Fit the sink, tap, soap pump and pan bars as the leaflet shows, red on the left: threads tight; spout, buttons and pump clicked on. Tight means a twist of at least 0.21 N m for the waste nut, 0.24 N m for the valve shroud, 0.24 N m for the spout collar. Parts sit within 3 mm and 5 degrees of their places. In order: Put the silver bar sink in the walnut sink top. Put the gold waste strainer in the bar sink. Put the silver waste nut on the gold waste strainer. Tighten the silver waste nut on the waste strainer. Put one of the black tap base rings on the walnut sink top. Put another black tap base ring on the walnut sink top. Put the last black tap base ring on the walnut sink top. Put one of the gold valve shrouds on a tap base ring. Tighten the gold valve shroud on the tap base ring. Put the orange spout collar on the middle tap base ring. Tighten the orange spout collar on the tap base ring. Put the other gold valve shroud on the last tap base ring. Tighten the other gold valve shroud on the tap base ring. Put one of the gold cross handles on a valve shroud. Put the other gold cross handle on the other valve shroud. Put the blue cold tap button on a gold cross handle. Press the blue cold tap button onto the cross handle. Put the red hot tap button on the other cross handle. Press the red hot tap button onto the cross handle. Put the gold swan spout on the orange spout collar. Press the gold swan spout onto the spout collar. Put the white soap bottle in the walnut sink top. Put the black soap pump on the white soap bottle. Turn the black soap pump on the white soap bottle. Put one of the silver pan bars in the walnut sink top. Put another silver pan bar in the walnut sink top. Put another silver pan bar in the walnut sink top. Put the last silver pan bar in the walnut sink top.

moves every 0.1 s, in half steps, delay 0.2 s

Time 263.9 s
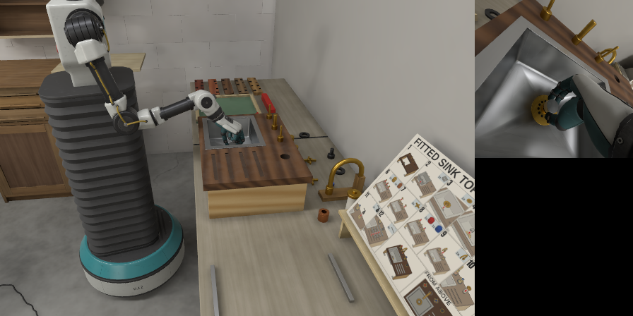C533 R496678549499600501599501486022t513528624i523565625m505564625r490541558l479540553e395646541

R499496506497620500500
R501496504497620500500
R501496504498620501500
R501494504498622501500
R500494503498622501500
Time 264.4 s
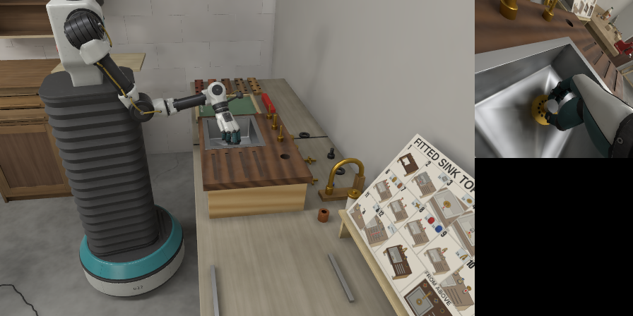C533 R496678549500600501550501413022t513528624i523565625m505564625r490542556l478541551e407640559

R500494503497590502500
hold
R498494501498512501500
hold
hold
